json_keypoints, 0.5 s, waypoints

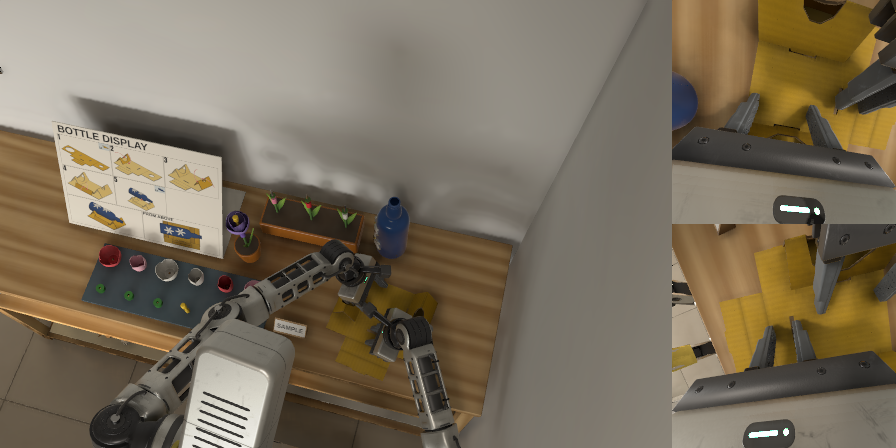R 423 -146 22, 9 43 -90, 99 -14 3, 25. L 518 -130 18, -7 -45 -89, -99 14 0, 66. Camera 15 -240 1673, 37 14 -92, 26 -97 -4
{"right": {"points": [412.4, -198.1, 129.3, 401.0, -142.8, 21.1, 445.4, -149.1, 22.6]}, "left": {"points": [525.4, -76.2, 124.7, 475.0, -123.9, 17.7, 560.2, -136.3, 17.8]}}

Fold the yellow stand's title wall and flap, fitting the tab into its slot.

{"right": {"points": [414.2, -198.0, 130.6, 394.7, -141.8, 24.6, 433.1, -147.2, 21.8]}, "left": {"points": [524.3, -76.2, 114.2, 473.3, -123.1, 7.0, 559.1, -135.3, 6.6]}}
